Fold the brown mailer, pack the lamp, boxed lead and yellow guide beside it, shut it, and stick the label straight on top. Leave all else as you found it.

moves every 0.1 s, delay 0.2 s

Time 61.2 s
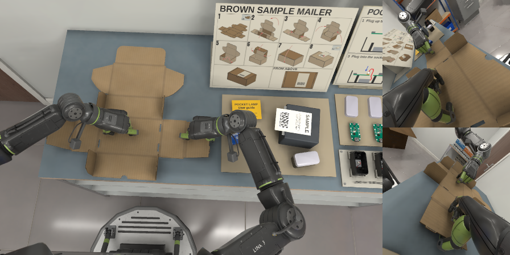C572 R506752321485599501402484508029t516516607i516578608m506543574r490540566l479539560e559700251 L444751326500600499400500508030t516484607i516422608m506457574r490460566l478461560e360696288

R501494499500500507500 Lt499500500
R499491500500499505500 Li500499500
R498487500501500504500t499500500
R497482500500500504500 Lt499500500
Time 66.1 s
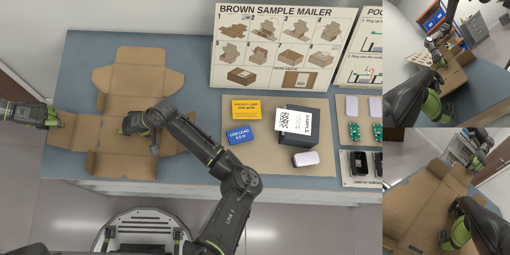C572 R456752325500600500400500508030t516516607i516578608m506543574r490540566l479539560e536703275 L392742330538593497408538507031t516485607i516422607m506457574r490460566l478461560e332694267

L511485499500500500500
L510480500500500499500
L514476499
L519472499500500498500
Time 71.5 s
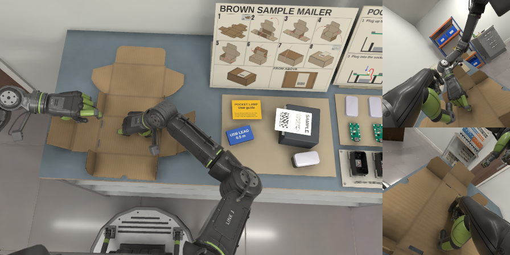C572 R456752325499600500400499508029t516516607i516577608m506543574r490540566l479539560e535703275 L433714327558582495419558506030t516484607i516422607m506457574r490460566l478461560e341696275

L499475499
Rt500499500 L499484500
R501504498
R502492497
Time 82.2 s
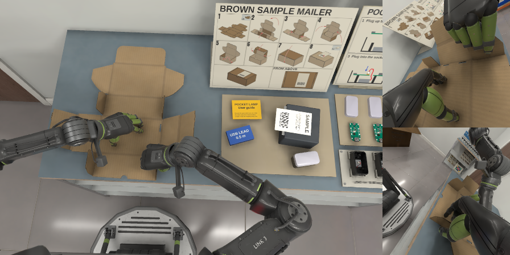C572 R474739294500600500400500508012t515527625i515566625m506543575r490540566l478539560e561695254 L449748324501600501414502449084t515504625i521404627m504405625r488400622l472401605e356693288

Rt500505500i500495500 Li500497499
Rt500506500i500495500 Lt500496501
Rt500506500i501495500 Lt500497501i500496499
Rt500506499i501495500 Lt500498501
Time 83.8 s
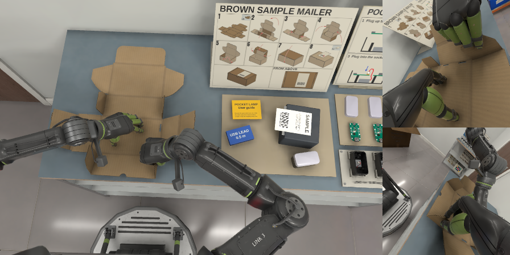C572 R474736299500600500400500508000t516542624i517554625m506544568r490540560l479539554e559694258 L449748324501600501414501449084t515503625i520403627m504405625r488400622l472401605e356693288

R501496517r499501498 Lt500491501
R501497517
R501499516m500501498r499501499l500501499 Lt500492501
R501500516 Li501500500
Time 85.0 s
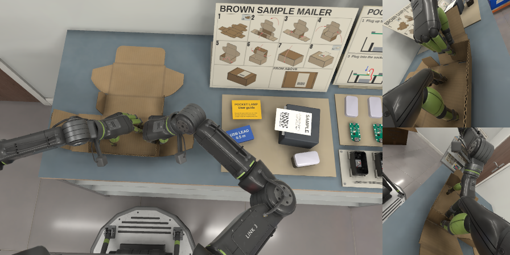C572 R475737316500600500400500508000t516542624i517554625m506545562r490544555l478542550e553695266 L449748324501600501414501449083t515503625i521405627m504404625r488400622l472401605e356693288

Lt500494501
hold
hold
Rt500511496i501489496 Lt500495501m500499501
Rt500499500i500499500
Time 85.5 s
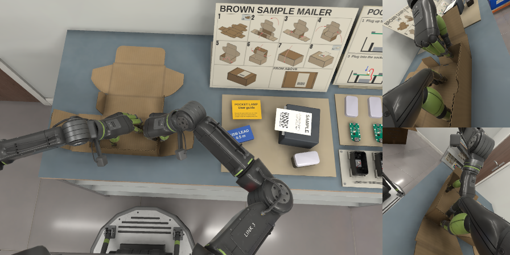C572 R476739319500600500400500508000t516542624i517554625m506545562r490544555l478542550e552696266 L449748324501600501414501449083t515503625i521405627m504405625r488400622l472401605e356693288

Rt500498500i500502500
Rt500496500i500504500 Lt500493501m500499500
Rt499489500i499511500m500500502r500499502l500499501 Lt500492501i500498499
Rt499486500i499513500m500497504r500497504l501498505 Lt500491501
Rt499490500i499508500m500499507r500499504l501499504
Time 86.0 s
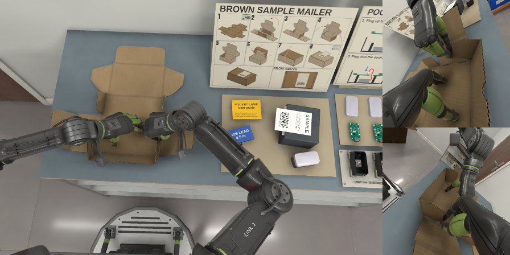C572 R476739319500600501400500508000t517538625i517557625m506545562r490543555l478542550e552696266 L449748324501600501414501449083t515503625i521405627m504405625r488400622l472401605e356693288

Rm500500506r500499507l500500504 Lt500492501
Ri499500500m500500506r500499505l500499504
Rm500500505r500499504 Lt500494501i500497499
Rm500500502r500500502l501499503 Li500496499
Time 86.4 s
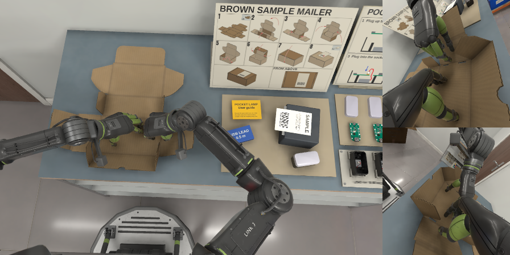C572 R476739319500600501400500508014t516527625i516568625m506543570r490541562l478540556e552696266 L449748324501600501414501449083t515503625i521406627m504405625r488400622l472401605e356693288

R499498499m500501502r500500502 Lt500495501
R499491497
R499481495502500500500
R499474494503500500500
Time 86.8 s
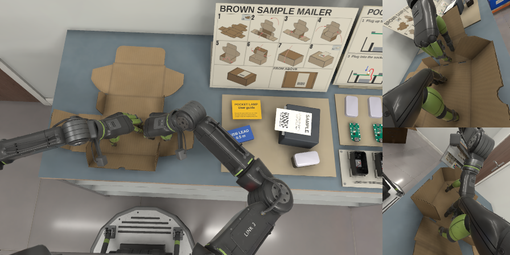C572 R476738319500600500400500508014t516526625i515568625m507543573r490541566l479539559e552696266 L449748324501600501414501449084t515503625i521405627m504405625r488400622l472401605e356693288

R499471495503500499500e507486502
R499472505504500499500 Lt500494501
R501476521506500500500
R502484535506500500500
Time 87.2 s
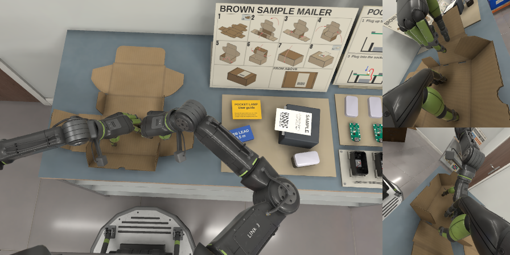C572 R476727317501600505400500508015t516526625i515568625m507544574r490540566l479539559e554692267 L449748324501600501414501449084t515503625i521405627m504405625r488400622l472401605e356693288

R502495544506500499500 Lt500494501
R503504546506500499500
R504509543506500499500
R504513540506500499500
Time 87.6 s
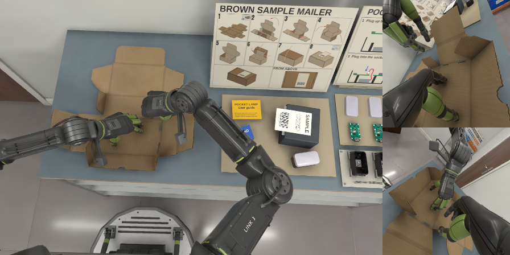C572 R477722334501599514400500508015t516526625i515568625m507544574r490540566l479539559e550689273 L449748324501600501414501449084t515503625i521404627m504405625r488400622l472401605e356693288

R504517536505500500500
R504514526504500500500
R502507512
hold
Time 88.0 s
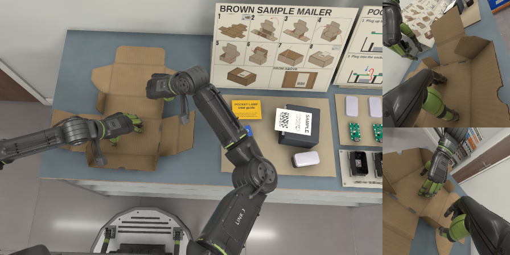C572 R479729351501598521400500508015t515526625i515568625m507544574r490540566l479539559e542690279 L449748324501600501414501449084t515503625i521404627m504405625r488400622l472401605e356693288

hold
hold
hold
hold
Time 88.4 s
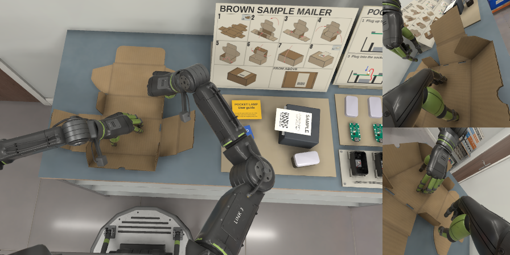C572 R479730353502597522400500508015t515526625i515568625m507544574r490540566l479539559e540691280 L449748324501600501414501449084t515503625i521404627m504405625r488400622l472401605e356693288

hold
R499499499
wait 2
R500510500
R500521501
R500523501500499499500
R500517500
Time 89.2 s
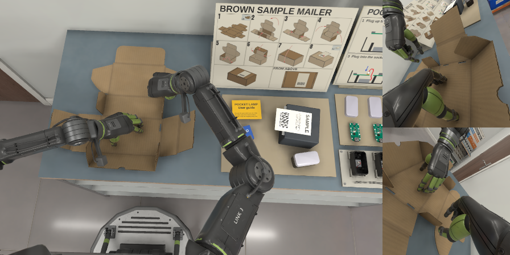C572 R479733353502597522400500508015t515526625i515568625m507544574r490540566l479539559e540691280 L449748324501600501414501449084t515503625i521404627m504404625r488400622l472401605e356693288

R500509499
hold
hold
hold
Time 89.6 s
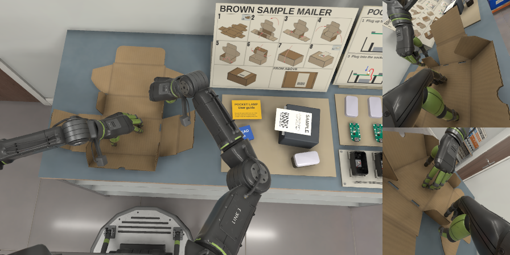C572 R479739353502597522400500507015t515526625i515568625m507544574r490540566l479539559e539694279 L449748324501600501414501449084t515503625i521404627m504404625r488400622l472401605e356693288

Rt499506500i500495500
hold
Rt500505500i500495500
Rt500505500i500495500
R499500500t500505500i500495500
Rt500505500i501495500
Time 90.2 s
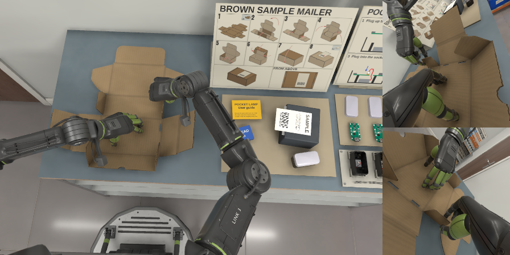C572 R479739353502597523400500507007t515532625i515563625m507544574r490540566l479539559e539694279 L449748324501600501414501449084t515503625i521404627m504404625r488400622l472401605e356693288

Rt500505500i501495500
Rt500505500i501495500
Rt500505500i500495500
Rt500502499
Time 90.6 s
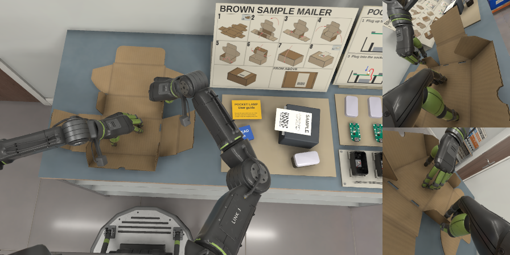C572 R479739353502597523400500508000t515537625i516557626m507544574r490540566l479539559e539694279 L449748324501600501414501449084t515503625i521404627m504404625r488400622l472401605e356693288

Rt501510496i502490496m500500499r500500499l500500499
Rt502518492i503482492m500500497r500500497l501500497
Rt503523490i504478489
Rm500500497r500500497l501501497
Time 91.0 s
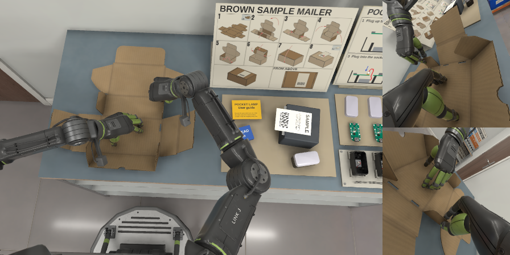C572 R479739353502597523400500508000t515539625i516554626m507544574r490540566l479539559e539694279 L449748324501600501414501449084t515503625i521404627m504404625r488400622l472401605e356693288

R499497497501500500500m500500497r500500497l501500498
R497493492503500500500m500500497l500500498
R497492488504500500500m500500497r500500497l500500498
R498492486504500500500e514498491
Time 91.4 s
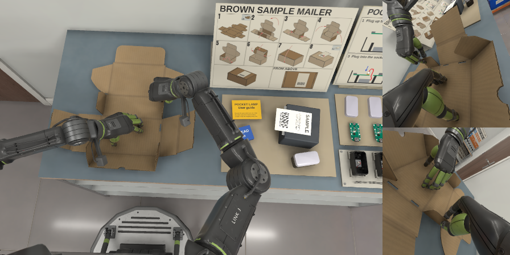C572 R479739353502597523400500508000t515541624i517553625m507544570r490540562l479540555e539695279 L449748324501600501414501449084t515503625i521404627m504404625r488400622l472401605e356693288

R498494485504500499500m500500497r500501497l500501498
R498494483504500499500
R498495482504499500500m500500497r500501498l500501498
R498497483504499500500
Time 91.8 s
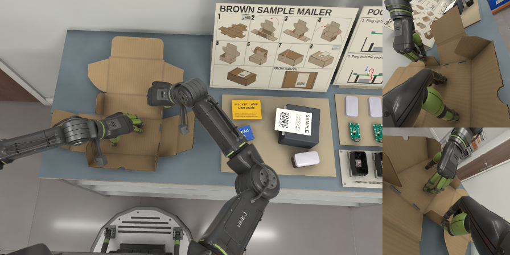C572 R478736349503595530400500508000t515541624i517553625m507544567r490540559l479540553e545694275 L449748324501600501414501450084t515503625i521404627m504405625r488400622l472401605e356693288

R498499483503500499500
R497500482503500499500m500501498r499501499l500501499
R498502482503499500500
R498503482503499500500
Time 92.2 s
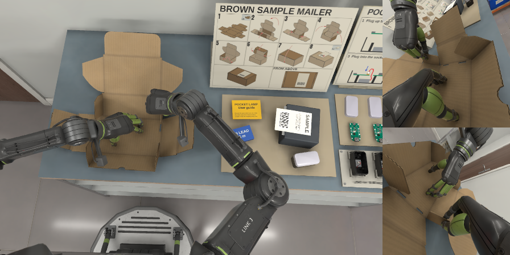C572 R478734343503593537400500508000t514541624i517553625m507544564r490541557l478541551e550695270 L449748324501600501414501450084t515503625i521404627m504405625r488400622l472401605e356693288

R498505482503500499500
R498507483503500499500
R498509484503499499500
R498510484503499499500 Lt500493501i500499500
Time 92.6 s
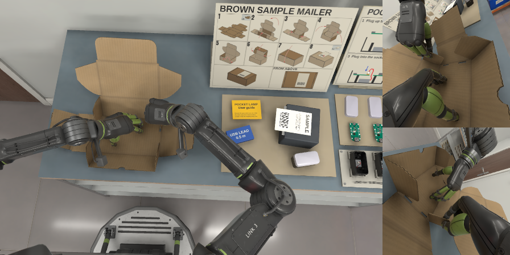C572 R477734336503590543400500508000t514541624i517553625m507545562r490542556l478542551e554696265 L449748324501600501414501450084t515503625i521404627m504405625r488400622l472401605e356693288

R499512485503500499500t506521491r500501499
R499513486502500499500
R499512489
hold
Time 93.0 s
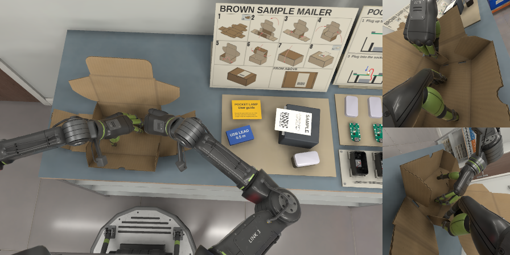C572 R477736331504587550400500508000t514541624i517553625m507545562r490542556l478542551e556697260 L449748324501600501414501449084t515503625i521404627m504404625r488400622l472401605e356693288

R499505499499500500500
hold
hold
L497501498
